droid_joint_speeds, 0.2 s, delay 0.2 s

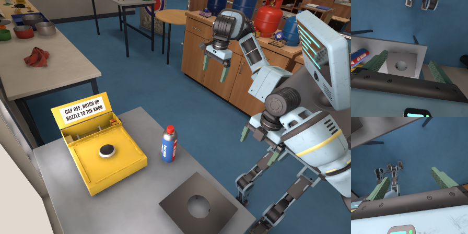R joints 45 124 15 114 133 -101 29, 322 -400 356, 0 0 -100, 0 -100 0, 110. L joints 131 6 -70 91 -78 111 -91, 431 -27 272, 0 0 -100, 0 100 0, 110. Torso joints 361. Base. Camera 949 169 792, -46 -60 -66, -83 55 8

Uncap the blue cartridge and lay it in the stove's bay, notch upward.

[0.00, 0.00, 0.00, 0.00, 0.00, 0.00, 0.00, 0.00, 0.00, 0.00, 0.00, 0.00, 0.00, 0.00, 0.00, 0.00, 0.000, 0.051, -0.116, 0.07]
